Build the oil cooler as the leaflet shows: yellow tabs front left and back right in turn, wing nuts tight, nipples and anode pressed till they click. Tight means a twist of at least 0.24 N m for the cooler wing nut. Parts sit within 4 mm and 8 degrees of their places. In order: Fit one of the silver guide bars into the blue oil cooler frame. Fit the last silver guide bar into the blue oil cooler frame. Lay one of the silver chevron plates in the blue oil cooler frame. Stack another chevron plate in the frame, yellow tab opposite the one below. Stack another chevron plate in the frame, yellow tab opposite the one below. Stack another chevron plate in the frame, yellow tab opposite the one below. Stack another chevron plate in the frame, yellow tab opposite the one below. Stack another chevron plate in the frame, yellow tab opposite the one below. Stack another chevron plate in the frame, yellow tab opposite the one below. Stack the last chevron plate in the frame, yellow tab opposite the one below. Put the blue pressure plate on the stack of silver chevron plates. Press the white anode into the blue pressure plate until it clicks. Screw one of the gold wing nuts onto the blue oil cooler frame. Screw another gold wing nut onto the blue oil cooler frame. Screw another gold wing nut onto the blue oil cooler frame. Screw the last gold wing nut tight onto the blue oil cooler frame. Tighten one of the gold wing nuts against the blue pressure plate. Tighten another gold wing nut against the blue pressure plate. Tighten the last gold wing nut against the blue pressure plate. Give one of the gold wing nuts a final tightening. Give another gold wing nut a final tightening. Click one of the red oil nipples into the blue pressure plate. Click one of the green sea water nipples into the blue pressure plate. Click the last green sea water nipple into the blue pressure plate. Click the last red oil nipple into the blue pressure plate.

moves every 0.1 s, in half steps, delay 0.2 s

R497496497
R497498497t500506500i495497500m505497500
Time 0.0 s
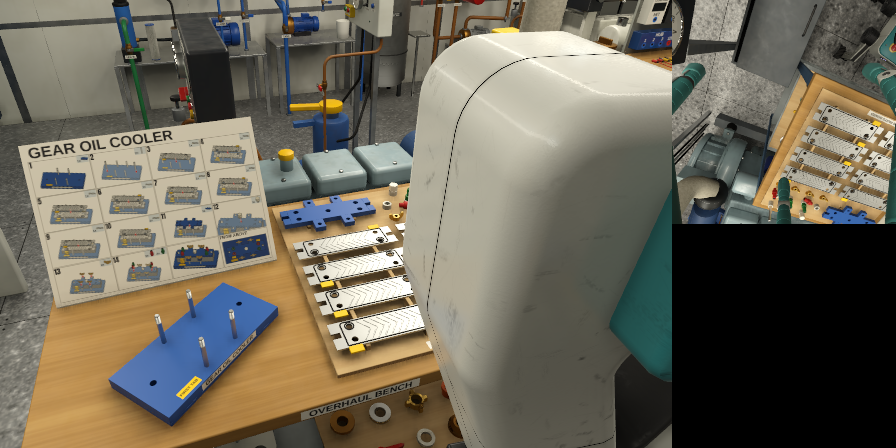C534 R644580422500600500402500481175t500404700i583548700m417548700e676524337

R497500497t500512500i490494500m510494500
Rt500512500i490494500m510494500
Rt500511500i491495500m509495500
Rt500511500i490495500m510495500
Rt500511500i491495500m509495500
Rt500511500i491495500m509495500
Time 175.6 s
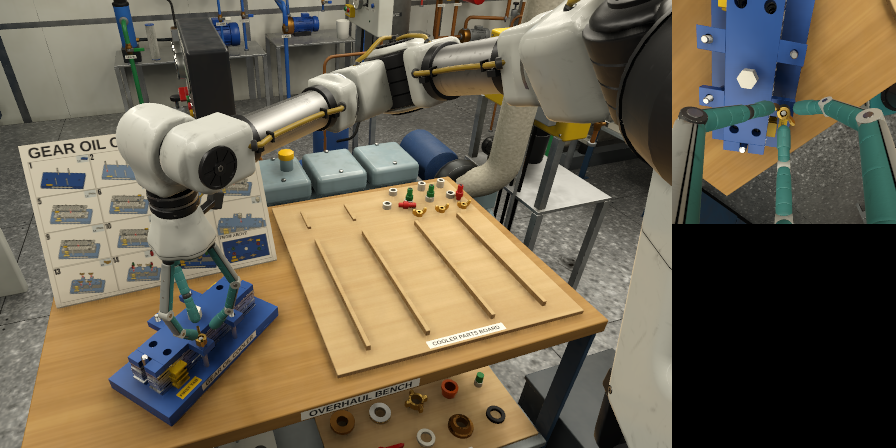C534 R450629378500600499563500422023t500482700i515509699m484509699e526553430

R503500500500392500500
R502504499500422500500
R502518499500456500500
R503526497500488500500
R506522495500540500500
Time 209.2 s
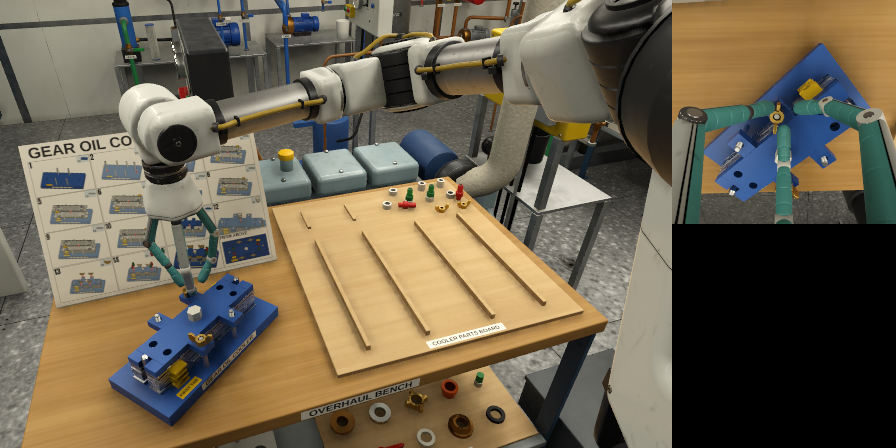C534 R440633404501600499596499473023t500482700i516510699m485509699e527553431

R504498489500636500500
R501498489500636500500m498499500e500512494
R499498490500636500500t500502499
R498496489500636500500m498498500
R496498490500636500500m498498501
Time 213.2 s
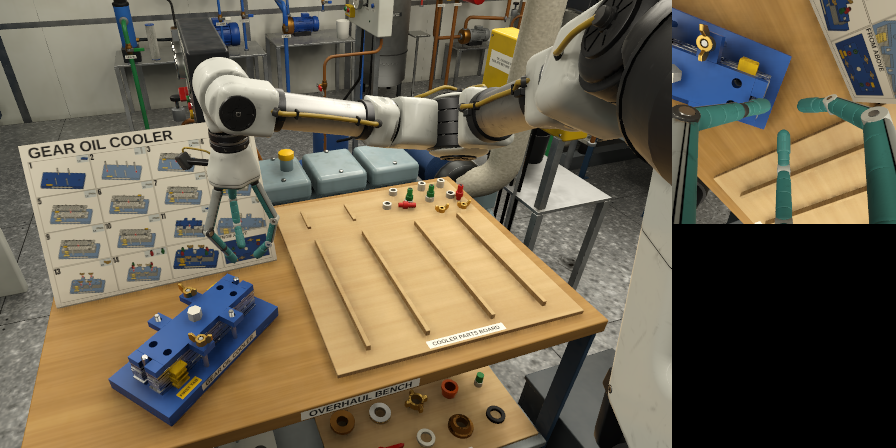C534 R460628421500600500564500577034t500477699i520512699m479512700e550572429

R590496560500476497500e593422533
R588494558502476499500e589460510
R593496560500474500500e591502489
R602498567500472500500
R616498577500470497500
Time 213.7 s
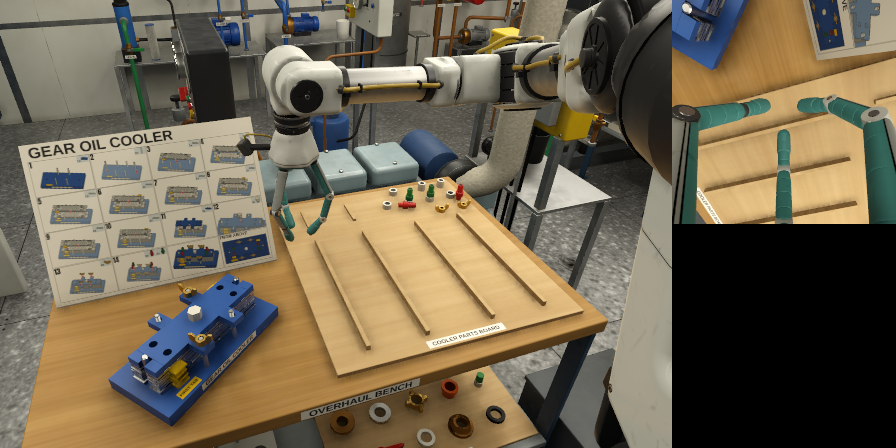C534 R483627437500600500547500588034t500477699i520512699m479512700e575555439

R625498584502468499500
R630496590502466499500
R632498589502464499500
R632496589502464499500
R629498589503464497500
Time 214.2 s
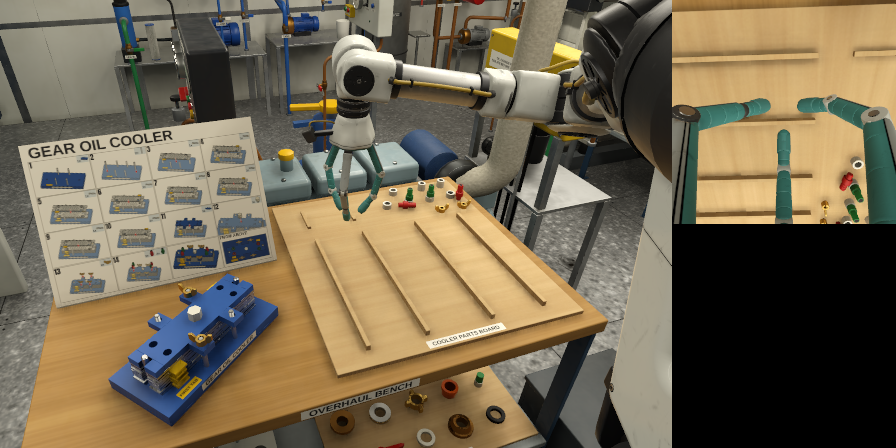C534 R511627457499600500522501598034t500477699i520512699m479512700e597563431

R629498589503466497500e558492473
R629498589502468499500e547496475
R629498586502468499500e540496478
R628504585502470499500
R625514584502470499500
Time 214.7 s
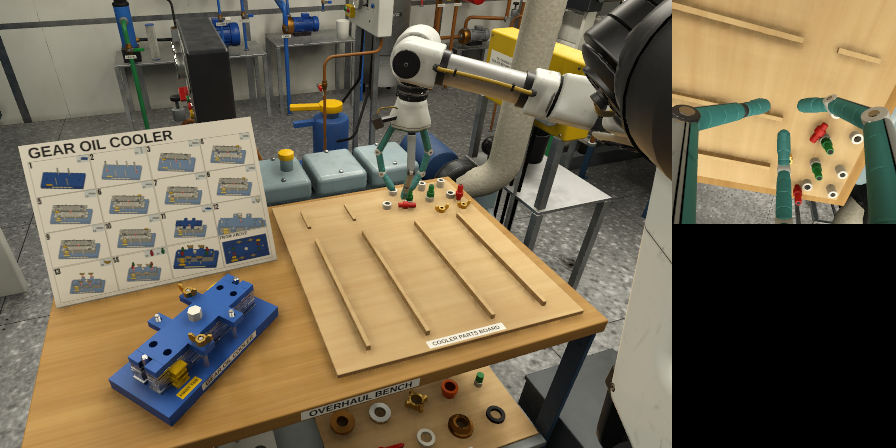C534 R537627475499600500498500600034t500477699i520512699m479512700e613564422

R609532575502474499500
R581556556502478499500
R550570533503484497500
R523566514
R507548502
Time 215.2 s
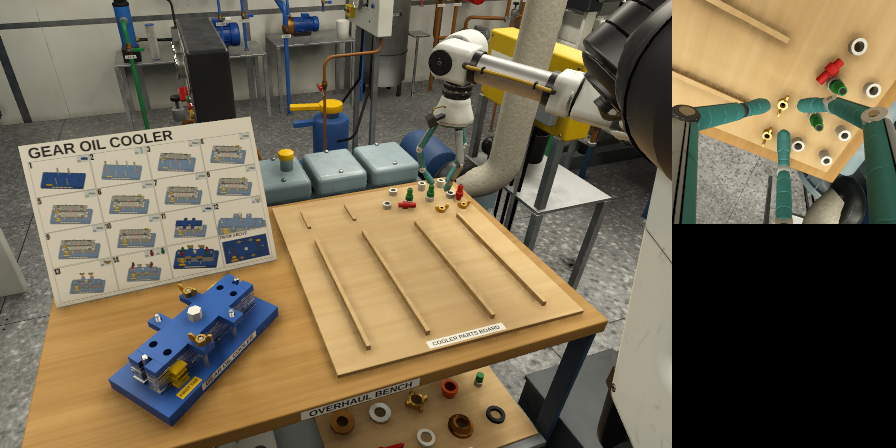C534 R563633493499600499476500597034t500477699i520512699m479512700e619563419

R500524497
hold
hold
hold
hold
hold
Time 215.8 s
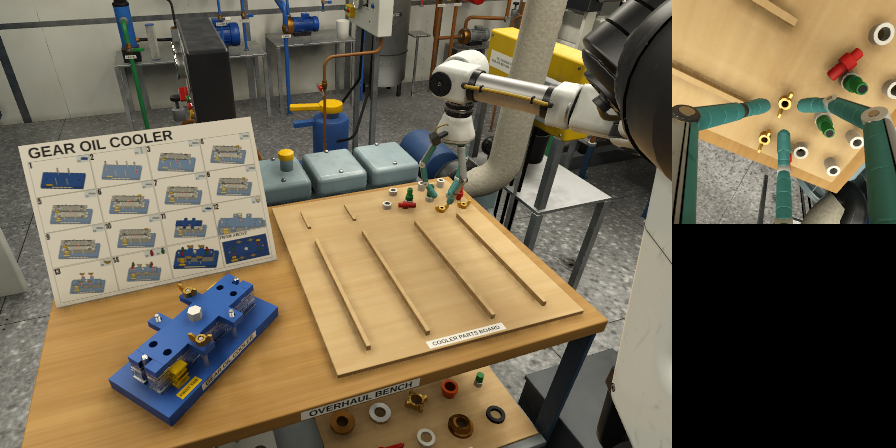C534 R566643496500600500473500596034t500477699i520512699m479512700e619565418

R496498495
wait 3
R499496498
Re483516502
Re471542494
Re458562486
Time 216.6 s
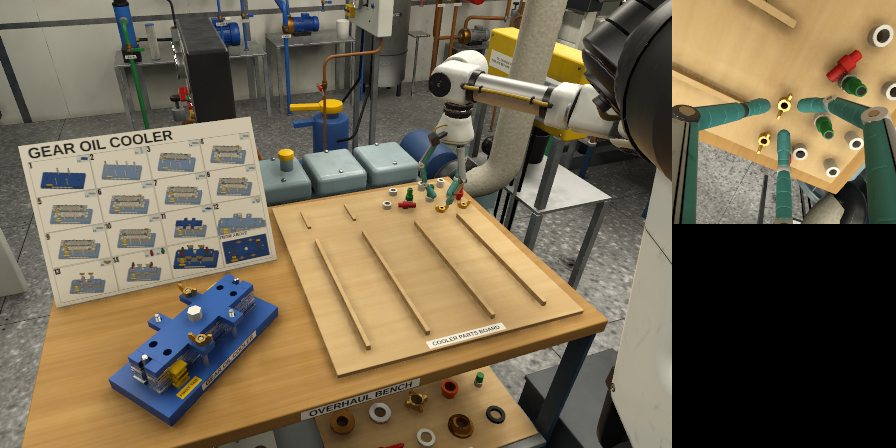C534 R565643495500600501473499596034t500477699i520512699m479512700e618565418

Re450568486
Re444564485
Re441560488
Re437556489
Re433552490
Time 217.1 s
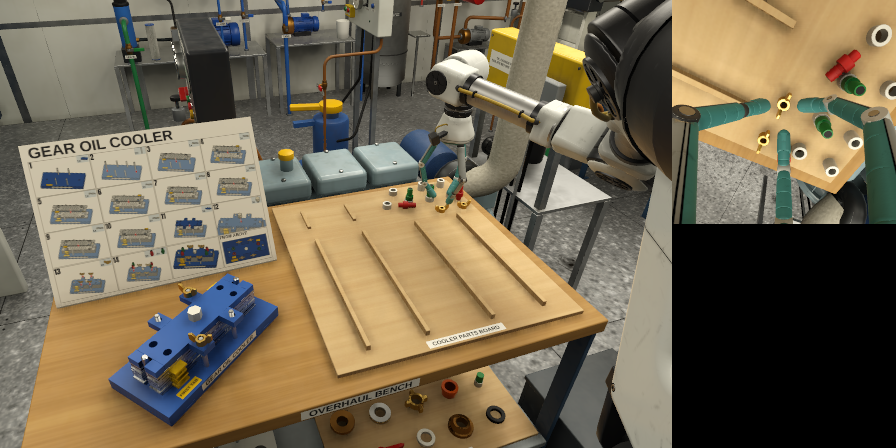C534 R565643496499600500473499596034t500477699i520512699m479512700e611578414

Re431546491
Re430540493
Re445526498
hold
hold
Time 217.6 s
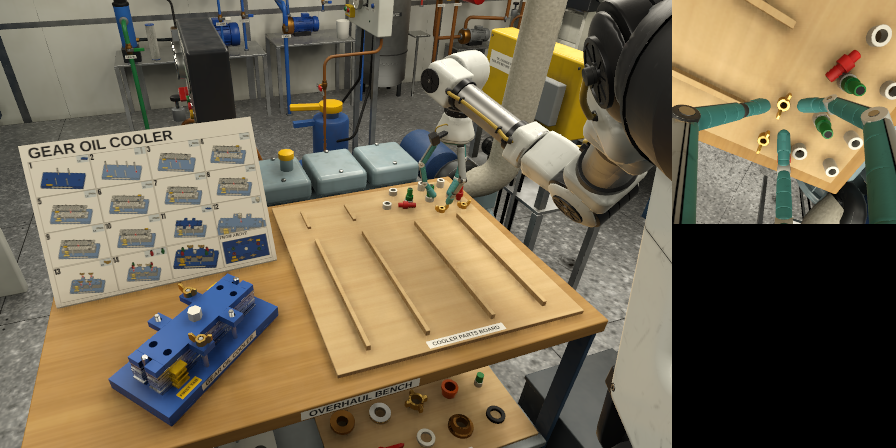C534 R565643495499600500473499596034t500477699i520512699m479512700e598590410

hold
R500514497500498500500
R500530497499496498500
R502544496
R500540497
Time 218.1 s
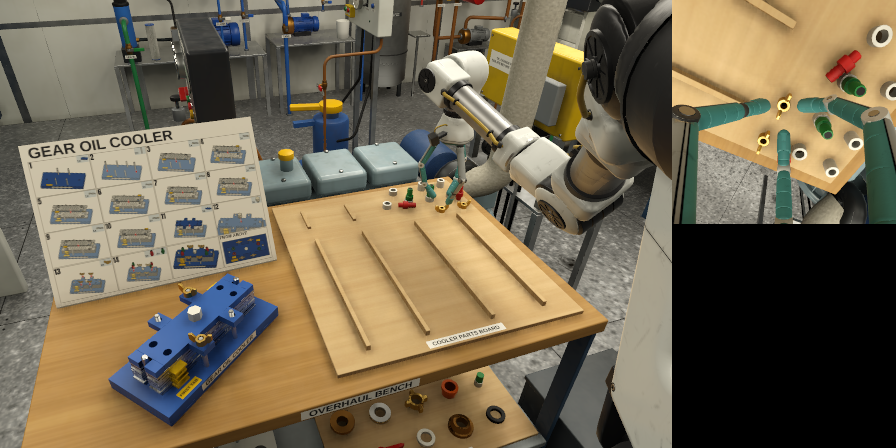C534 R565644495500600500472499596034t500477699i520512699m479512700e594592409

R500528497
hold
hold
hold
hold
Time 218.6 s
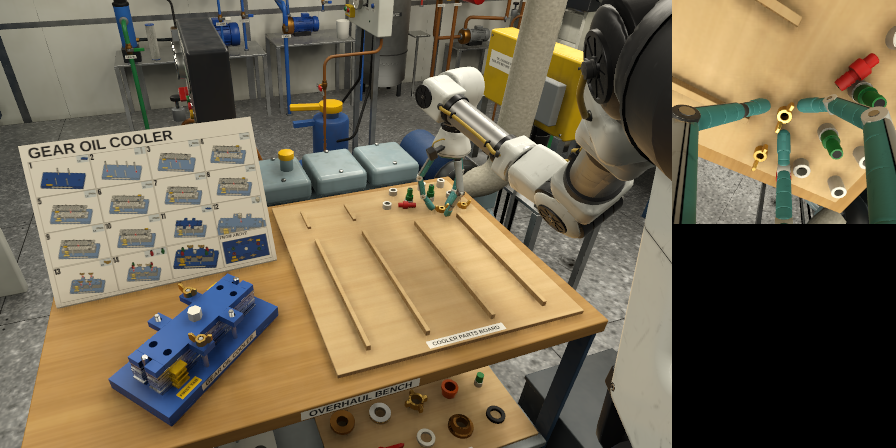C534 R565652495500600500471501596034t500477699i520512699m479512700e594593408

hold
hold
R503496497
hold
hold
R500498497
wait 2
Rt500504500i496497500m505498500
hold
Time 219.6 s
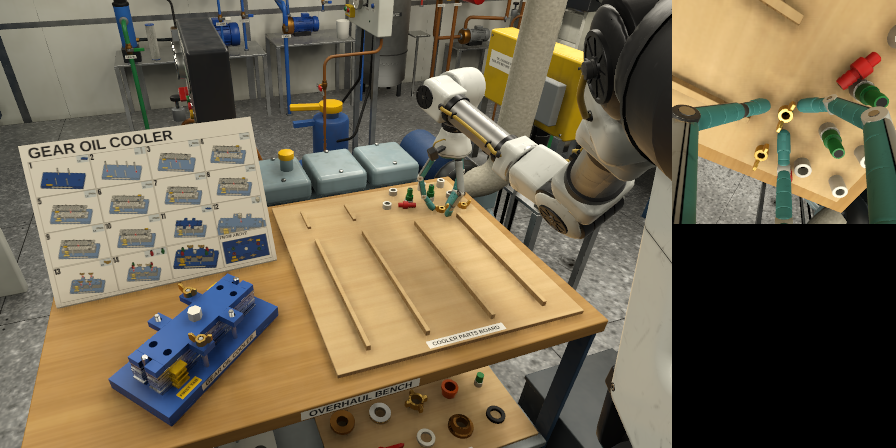C534 R566652495500600500471500596034t500477699i520512699m479512700e594593408

Rt500504500i496498500m505497500
Rt500504500i496498500m504497500
Rt500504500i496498500m504497500
Rt500504500i496498500m505497500
Rt500504500i496497500m505497500
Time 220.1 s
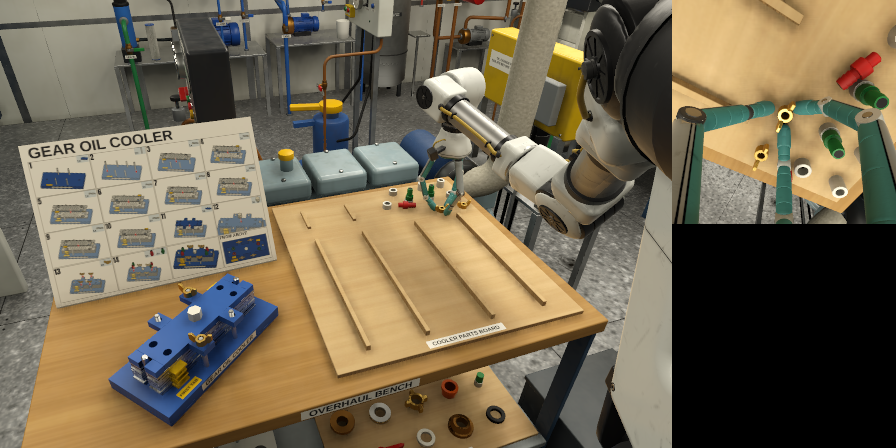C534 R566652495500600500471500596021t500483699i514508699m486508700e594593408

Rt500504500i496497500m505497500
Rt500499500i499499499m501499499
Rt500504498i494496497m506496497
Rt500508497i489494495m511494495
Rt500512496i486492494m514493494
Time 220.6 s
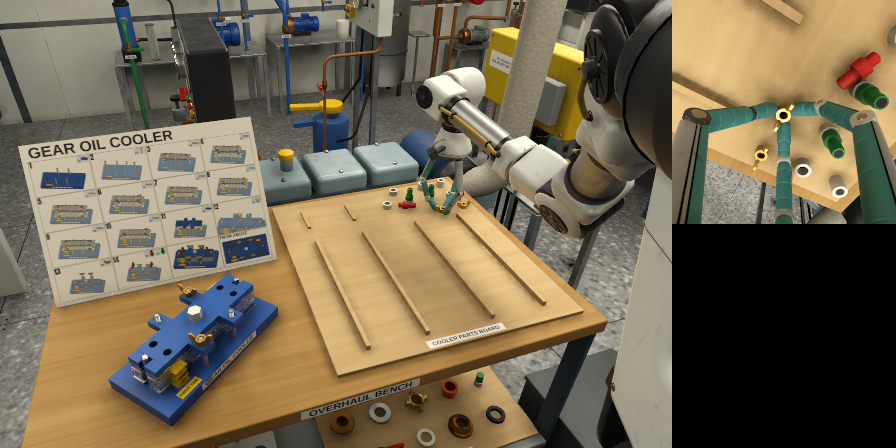C534 R566652495500600500471500596015t500485700i512507700m490506700e594593408

R500486497t500509498i488493496m511494496
R500466497t500506498i491494497m509496497
R497438497500490500500
R496410495500476500500e525466529
R483390483500452500500e561438536
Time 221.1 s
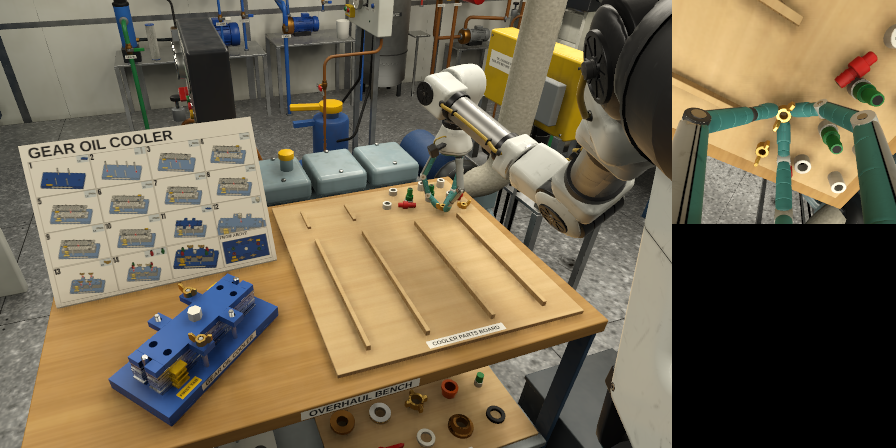C534 R566650495500600500471500596012t500487699i511507699m491505699e594593408

R464382462500426500500e594410540
R435400435500402500500t500507498i489493496m510495496e607386539
R408438408498388501500t500508498i488492495m512494496e586392534
R393472391497382500500t500510497i486491494m513493495e549422526
R390492387496380501500e516454521
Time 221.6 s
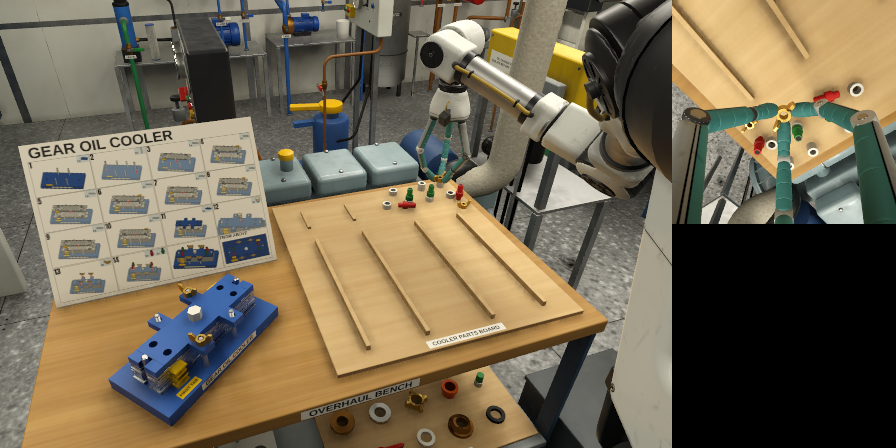C534 R560628490501600501435499576012t500487699i511507699m491505699e609579414

R393498391496378501500e497468524
R396498397497378503500m513494495
R400498399498378501500
R400498402498378501500
R403498402498378501500
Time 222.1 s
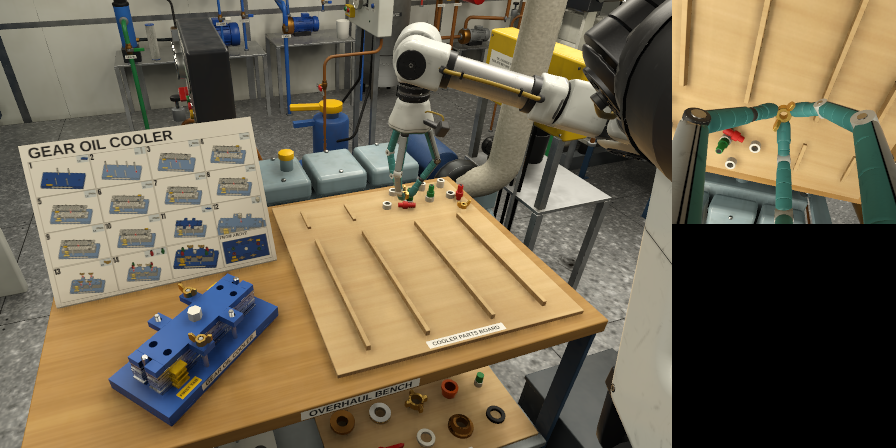C534 R534625465500600501401500484011t500487699i511506699m491505699e615567420

R404498403498378501500e449466545
R405498405498378501500
R404498406498380501500
R404496406498380501500
R404496403497380500500
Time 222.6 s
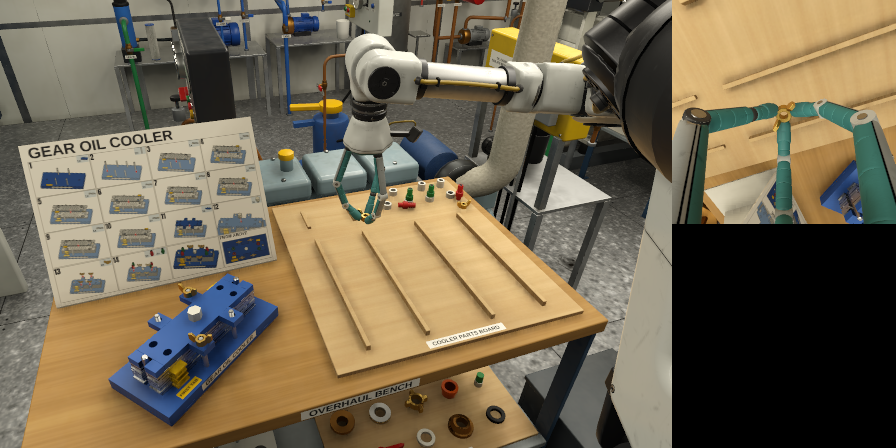C534 R513625443500600501456501410011t500487699i511506699m491505699e605558430

R405496405498382501500
R408498408498388501500
R412496412498396501500
R416496417498402501500e346330516
R416494417498406501500e339350490
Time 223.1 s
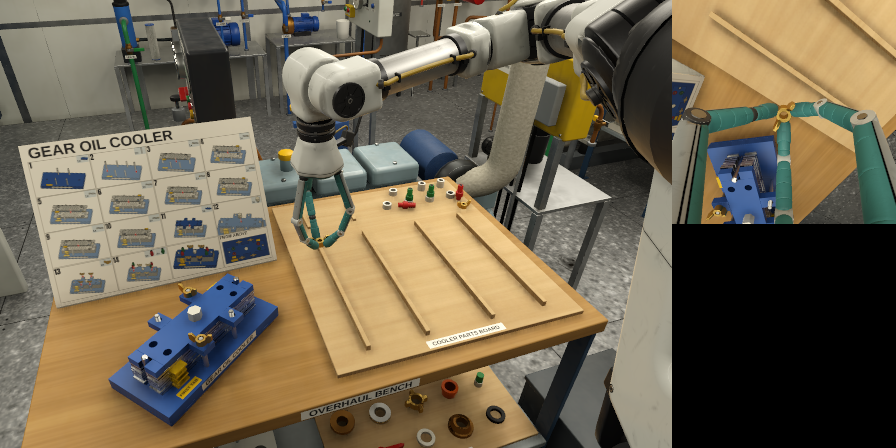C534 R491625423501600500544500410011t500487699i511506699m491505699e581537443

R409498409497404503500
R400498399497398503500
R400502396496400501500e337426436
R406506402498412501500e350444427
R428516425498434501500e384466435
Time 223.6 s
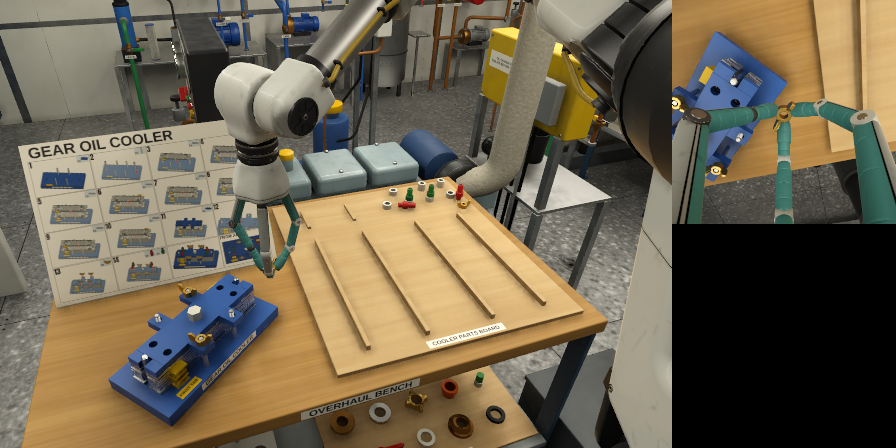C534 R471625403501600501594499467011t500487699i511506699m491505699e543504440

R458528452498458501500i487490494e418482450
R483528478498480501500e455490470
R496518493e480498486
hold
R503498497498500501500
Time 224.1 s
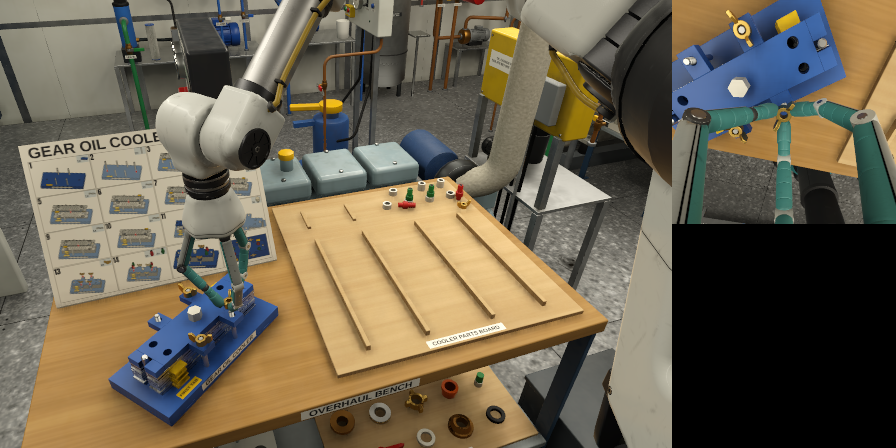C534 R458630391501600500600499506011t500487699i511506699m491505699e516495425

hold
hold
hold
R503500497
R506502495
R506506495
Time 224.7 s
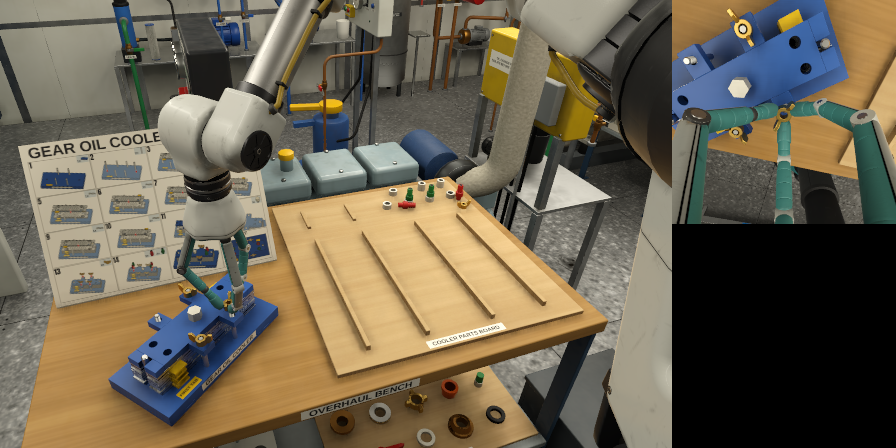C534 R458631391501600499600499506011t500487699i511506699m491505699e516494425

R505508496
R503508497
R503510497
R503510497
R502508496501508502500
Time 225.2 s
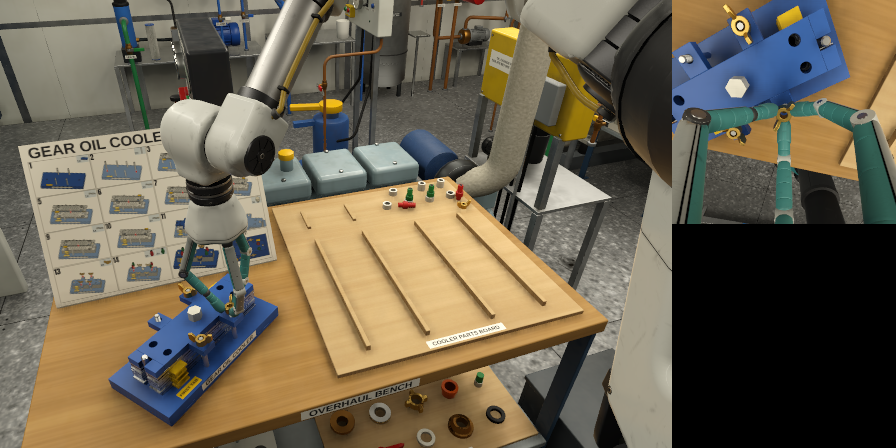C534 R459632390501600499600499506011t500487699i511506699m491505699e515495425

R500504497501548502500i486492495m511494496
R499500496500592500500
R499500496500624500500
R499500496500636500500i484493494
R500500497500640500500
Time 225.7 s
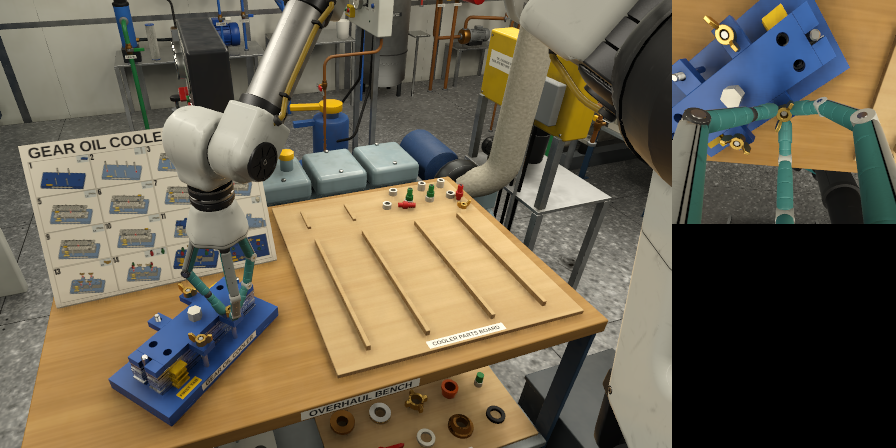C534 R459634390500600500598500482011t500487699i513505699m493506699e514496425

R500500497500640500500t501509497m509492496
R499500498500640500500e505516509
R499500498500640500500
R500500500500642500500t501510497i483494494
R502500499500642500500e495494494
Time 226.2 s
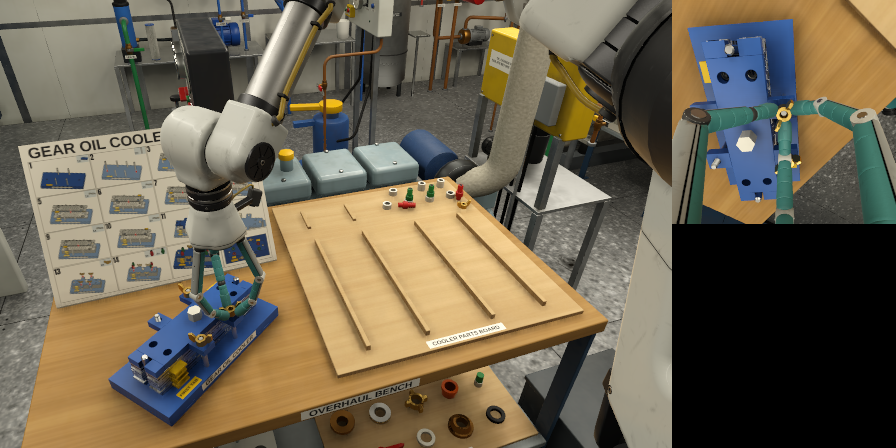C534 R458634390500600500533500405011t500487699i512505699m493505699e514497425

R502500499500640500500e491488489
R502500499500640500500
R502500499500640500500
R502500499498640501500
R502500499498640501500
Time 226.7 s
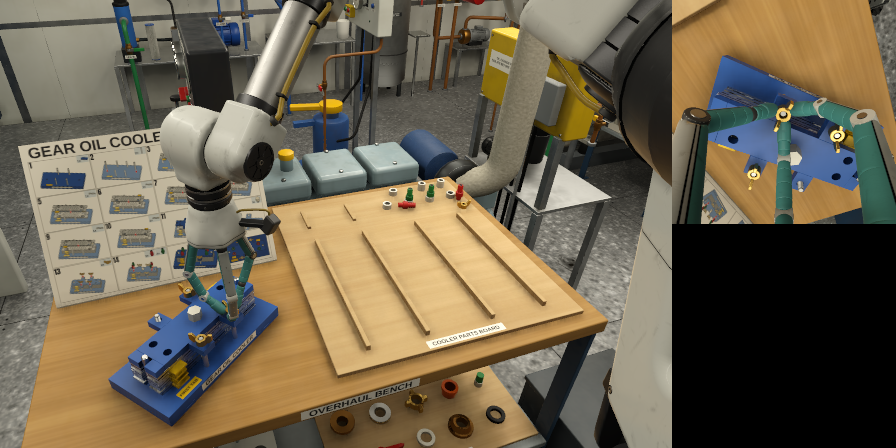C534 R458634391500600500432500427011t500486699i512506699m492505699e514496424

R503500497500640500500
R503500497500640500500
R503500497500640500500
R503500497500640500500
R505500496500640500500
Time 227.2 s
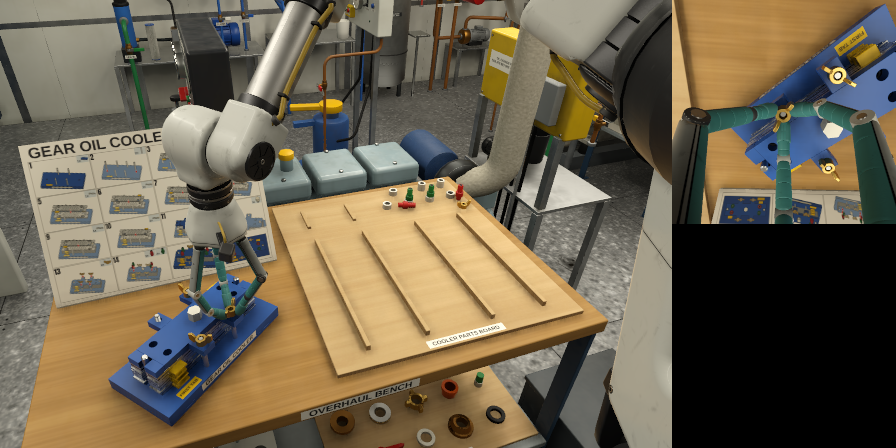C534 R458634391500600500401500514011t500486699i511506699m491505699e515497425

R505500496500640500500e496496495
R505500496500642500500
R505500496500642500500
R505500496500634500500
R505500496500592500500
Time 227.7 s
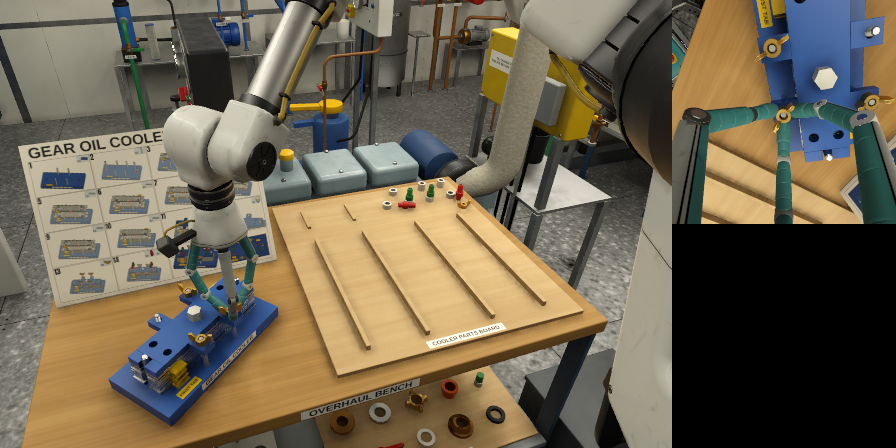C534 R459634391500600500475500597011t500487699i510507699m491505699e514496425

R503500497500546500500
hold
hold
R503500497
R503496497t501507498i490494496m508495497
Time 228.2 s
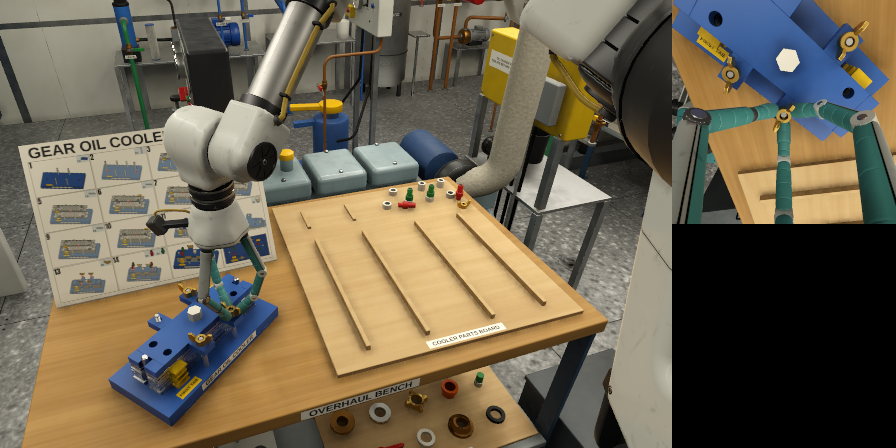C534 R459634391500600500537500593011t500487699i510507699m491505699e515497425

R503478497t500502499i496498499m503498499
R503460497500494500500t500499500i501500500m499500500
R502456496501454502500t500499500i500501500m499501500
R503468495501408502500t500497500i502501500m498501500
R503486495502376499500t500496500i504502500m494503500
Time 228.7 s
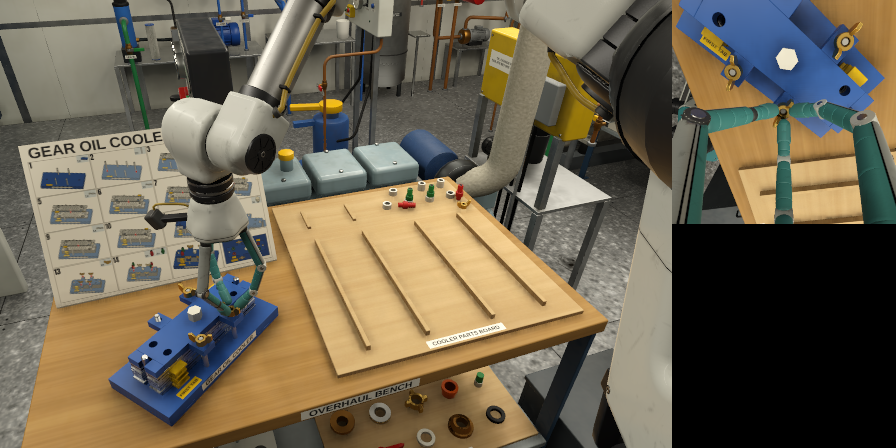C534 R459632391500600500536500593011t500487698i510507699m491505699e516495426

R500496494502366499500m495503500
R500498494500364500500t500499501i503501500
R502498496500364500500
R503496497500364500500t500500501
R502498496500362500500
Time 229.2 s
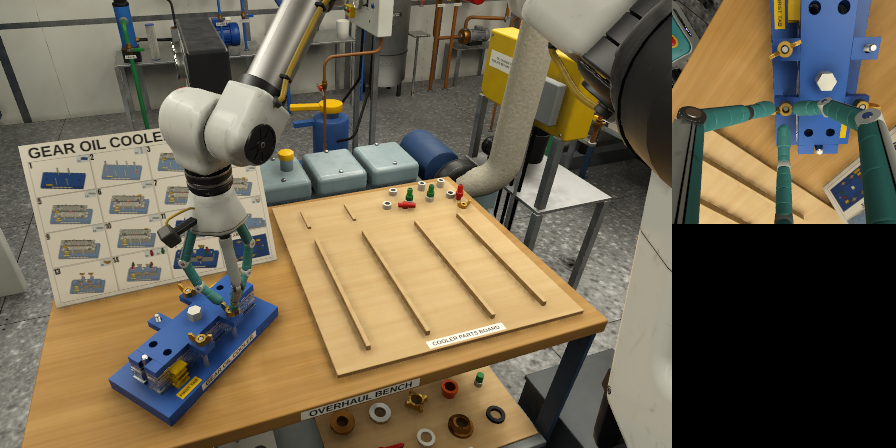C534 R459628390500600500443500582022t500483699i515509699m485509699e517493425

R502498496500362500500
R502498496500362500500
R502496496500364500500
R503498495500364500500
R502498496500364500500
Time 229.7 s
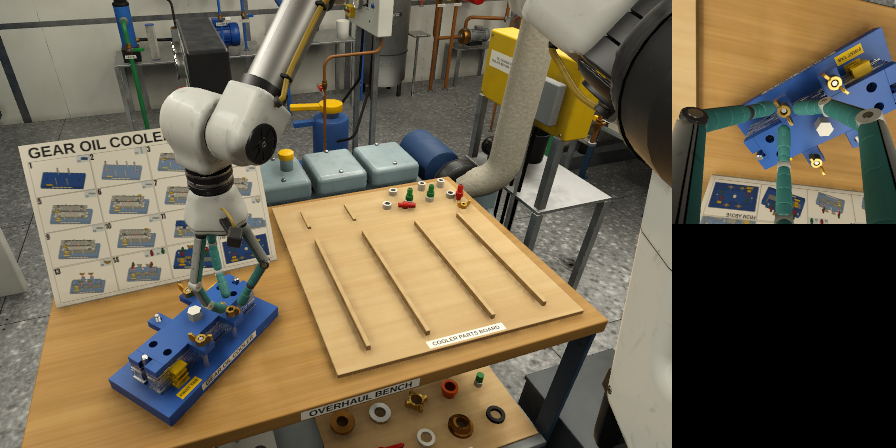C534 R459628390500600500400500491022t500482700i515509699m485509699e517492425

R502498496500362500500
R502498496500362500500
R502498493501364502500
R502498493501364502500
R503496495500364500500
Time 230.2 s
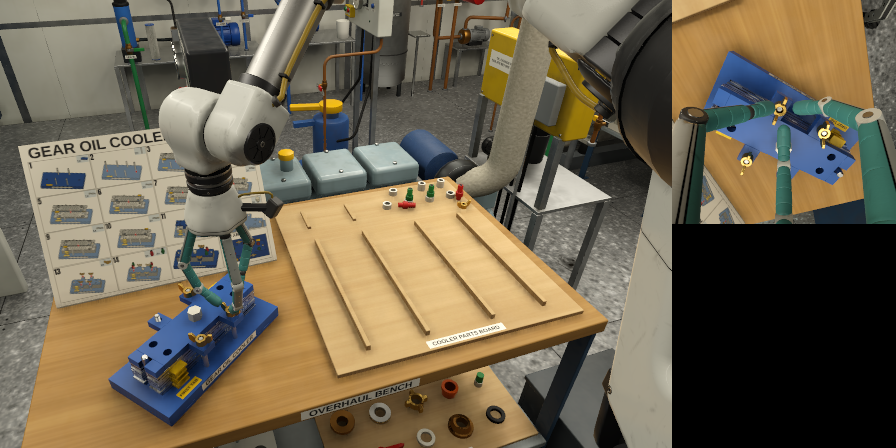C534 R459628390500600499460499409022t500482700i515509699m485509699e516492424

R502496496500362500500
R502496496500362500500
R502498496501362502500
R502498496501368502500
R502502496500392500500
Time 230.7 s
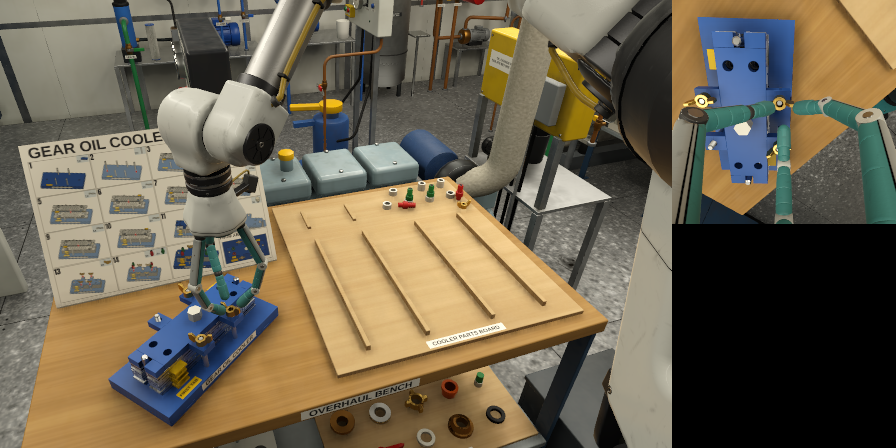C534 R459628389500600499560499420022t500482700i515509699m485509699e516492424

R502506496500420500500
R502516496500456500500
R502526499500488500500
R499522498500544500500
R495512497500596500500e497518505
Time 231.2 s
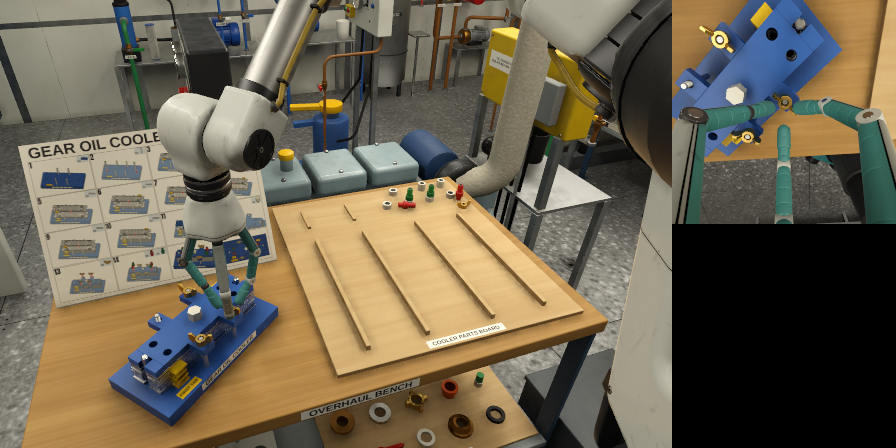C534 R459630389501600500597499474022t500482700i515509699m485509699e515492423

R493500498501630502500e500516506
R494498500501640502500
R494498502500642500500
R494498505500644500500
R497498505500644500500t500500499i498501500
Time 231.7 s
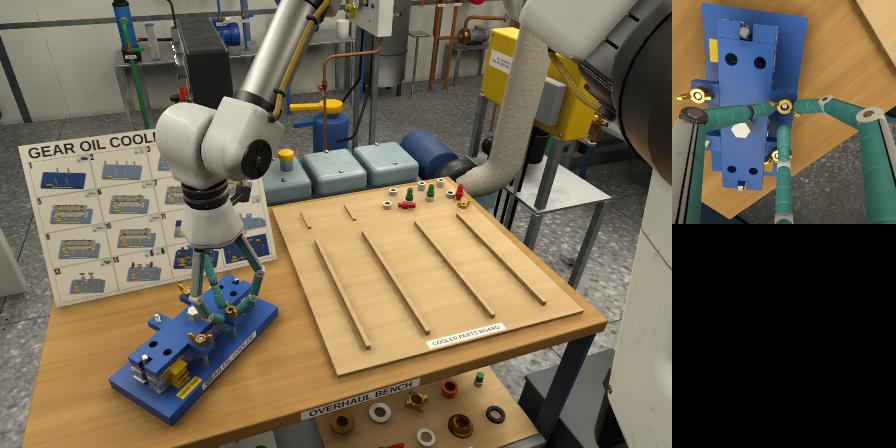C534 R457633389500600500550500413024t500482700i517509700m485509699e513495423

R498498507500644500500
R501498507500644500500i497501500
R504498507500644500500
R505498506500642500500
R507496505500642500500t500501500
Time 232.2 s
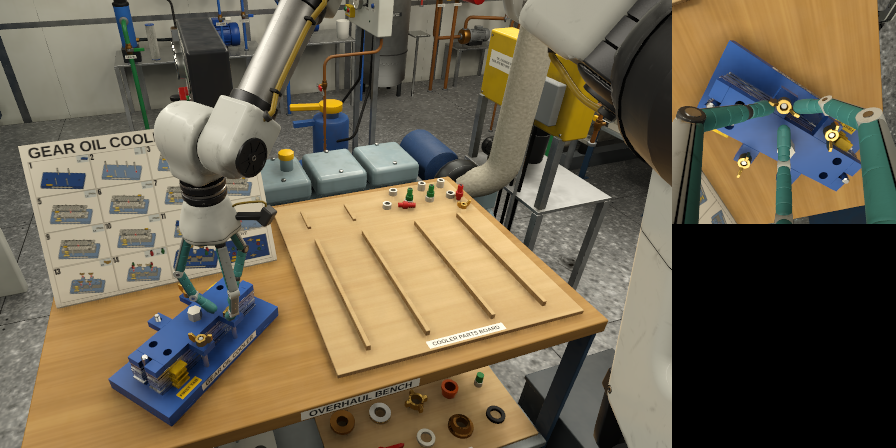C534 R456633391500600500444500417024t500481699i516509700m485509699e514496424

R508496503500642500500
R510496502500644500500e513510512
R511498501500644500500t500501500e513512512
R511498498500644500500e513512512
R510498496500644500500e511508509
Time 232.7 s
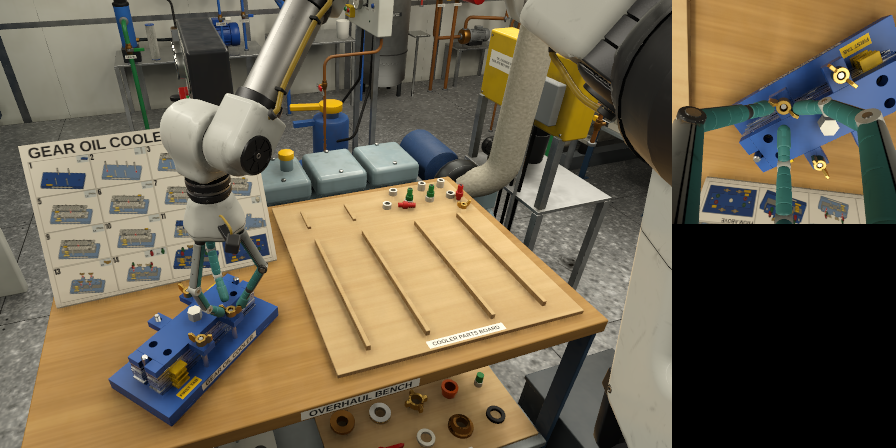C534 R457633393500600500400500501023t500481699i515509700m485509699e515496425

R510496494501644502500t500501500e507510508
R509498492501644502500i499499499e508510509
R508498491500642500500i500499500
R506498489500642500500i501499500
R506498489500636500500i501500500
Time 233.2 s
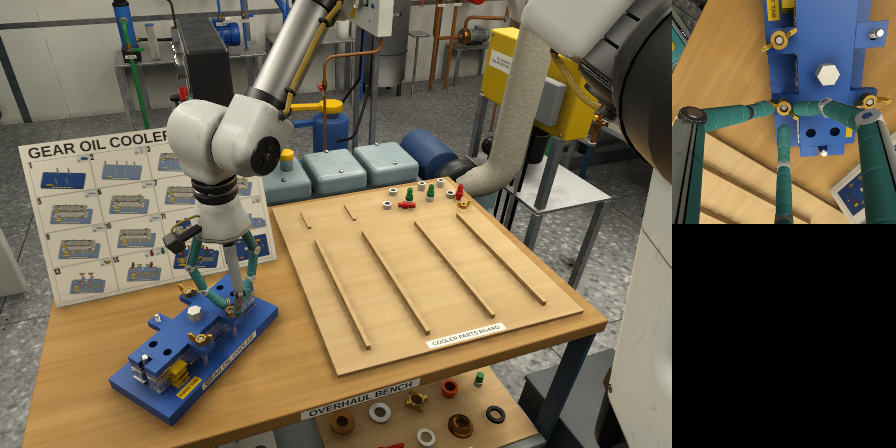C534 R460633392500600500467500594022t500482699i514509699m485509699e517497427

R503498492500594500500
R503498495500548500500
hold
hold
hold
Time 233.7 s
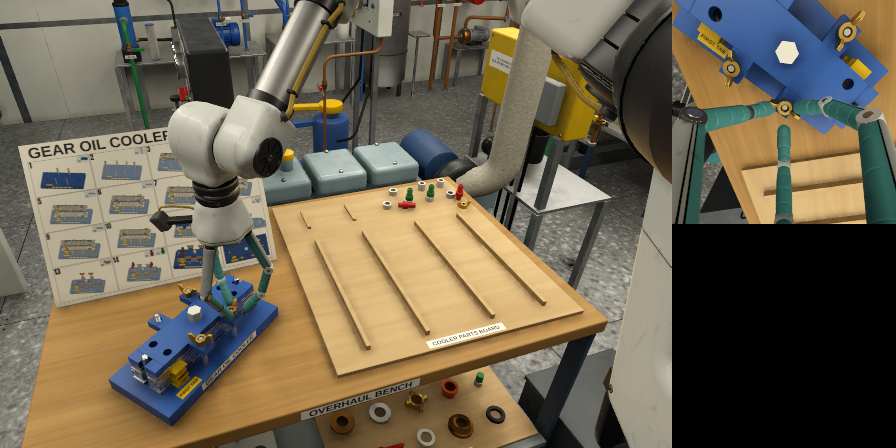C534 R461633391500600500540500592023t500483699i516509699m485509699e518498428

R500482500500476500500
R498470501500450500500
R498468501500414500500
R500478497500388500500
R500490497500372500500t500499500
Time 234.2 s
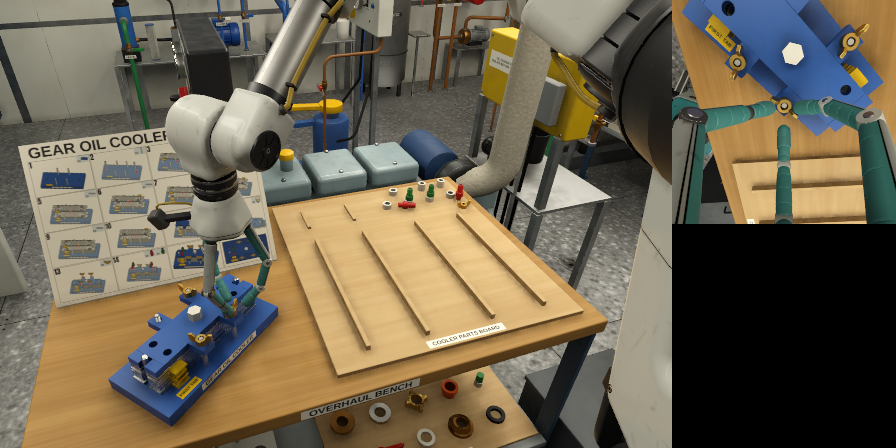C534 R460630391500600500522500597023t500483699i516509699m485509699e519497428

R499496496501366502500
R497498497501364502500e500504500
R499498496500364500500
R499498496500364500500
R499496496500364500500
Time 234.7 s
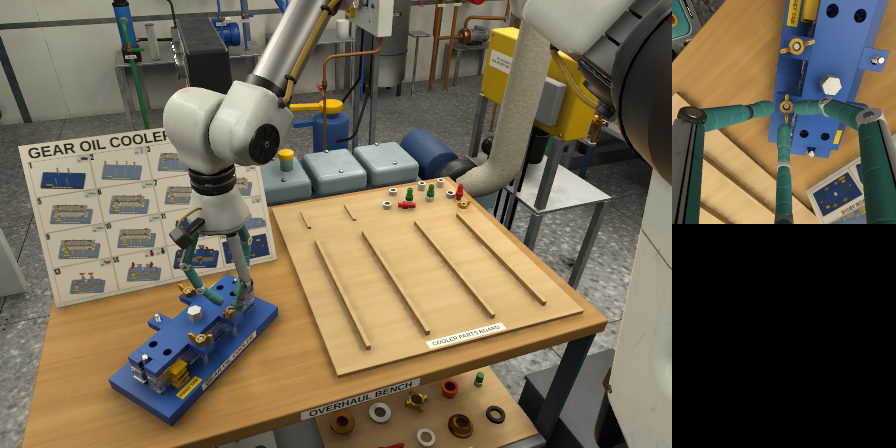C534 R460628391499600500439499579023t500482699i516509699m485509699e519495427

R499498496500364500500
R497498497500364500500
R497498497500364500500
R497498497501364502500
R499496496501364502500
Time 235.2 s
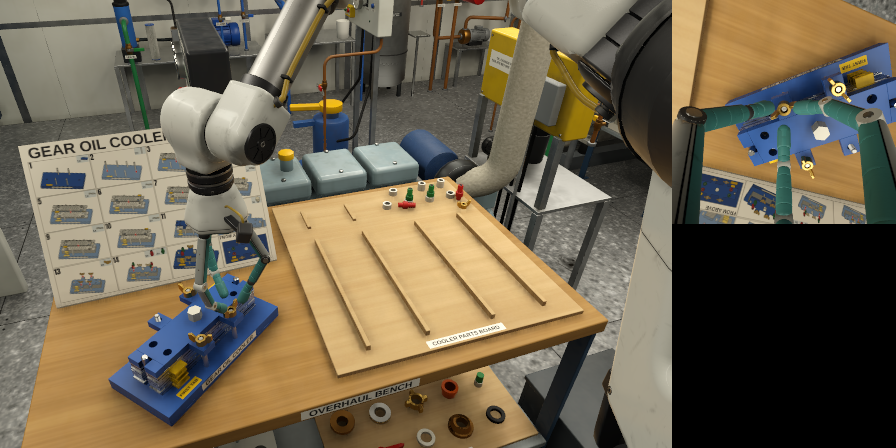C534 R459628391500600499403499475023t500482699i516509699m485509699e518494426

R499496496501364502500e500506503
R499496496502364499500
R497498497502366499500
R499498496500364500500
R499498496500364500500
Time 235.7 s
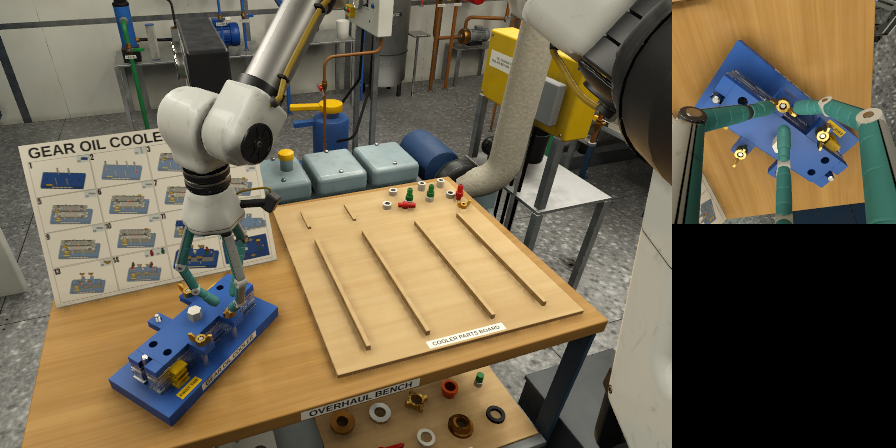C534 R458628391500600499464499407023t500482699i516509699m485509699e517494426

R500498497500364500500
R497498497500364500500
R497498497500364500500
R497496497501364502500
R499496496501366502500
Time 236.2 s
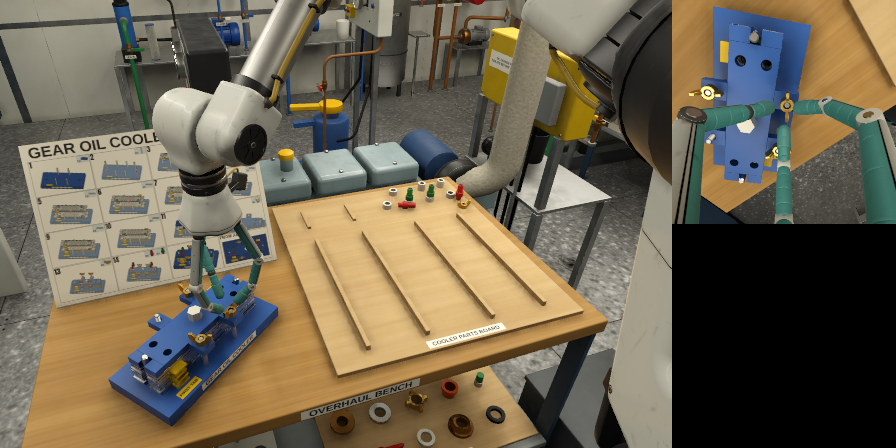C534 R457629390501600499571499429023t500482699i516509699m485509699e516494425

R499496496500370500500
R499500496500392500500
R500506497500420500500e504512507
R502518496498454501500
R503526497500488500500
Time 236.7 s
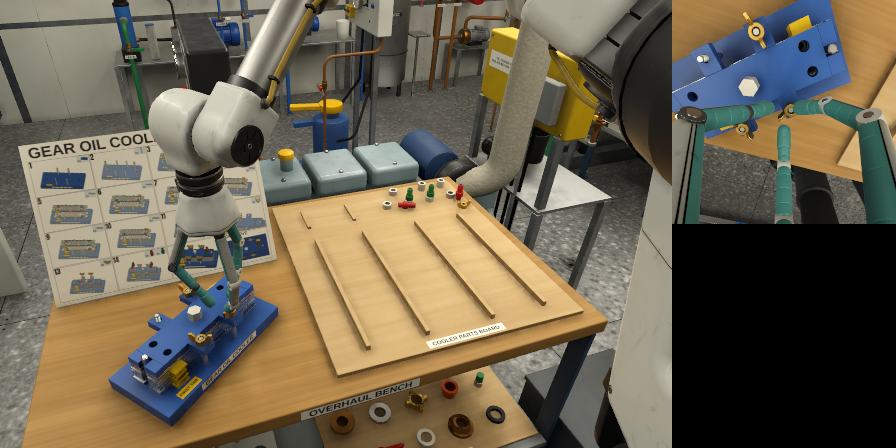C534 R456629390501600500599499517023t500482699i516509699m485509699e515494424

R501522502500542500500
R501510504500590500500
R504502507500622500500
R505498509500632500500
R507498508500634500500m500499500
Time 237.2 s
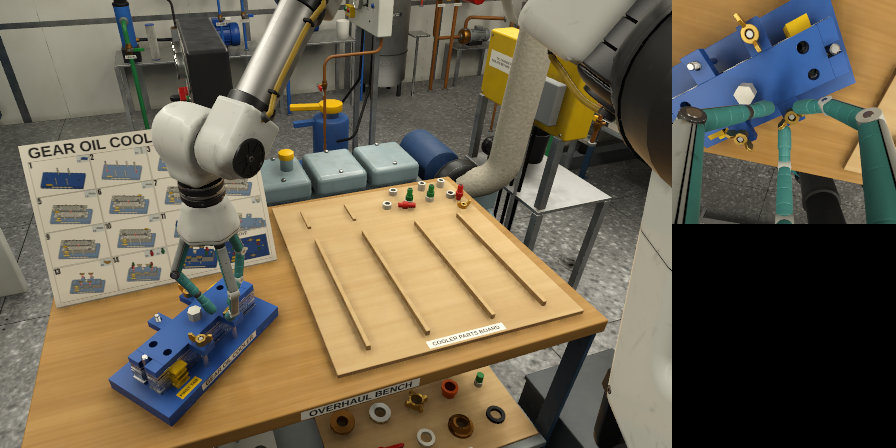C534 R456633391501600500600499497024t500482699i516508699m485510700e514497424

R507498505501634502500e513510512
R510498502501634502500i499503501
R511498501500636500500m501498500
R513498499500636500500i499504501
R511498498500634500500e496484493
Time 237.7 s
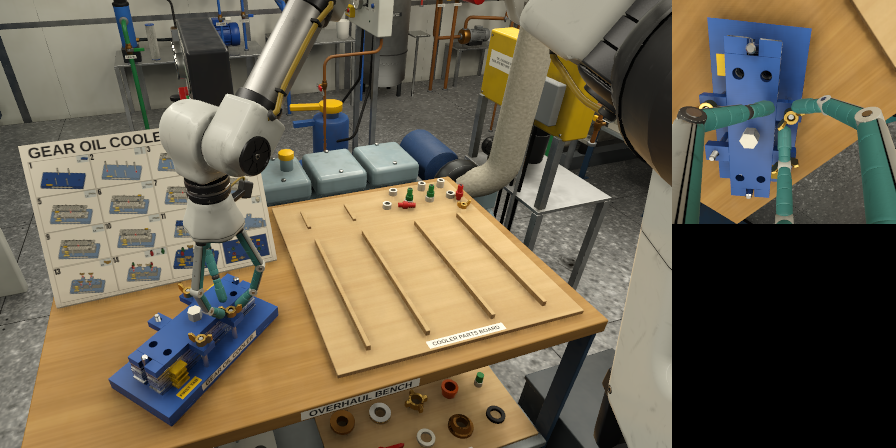C534 R457633393500600500548500412024t500482699i516507699m484510700e516497426

R512498495500634500500e494482490
R510498494500634500500i500504500
R511498491500636500500i499505500
R508498491500636500500
R506498489500634500500i500505500m501499499
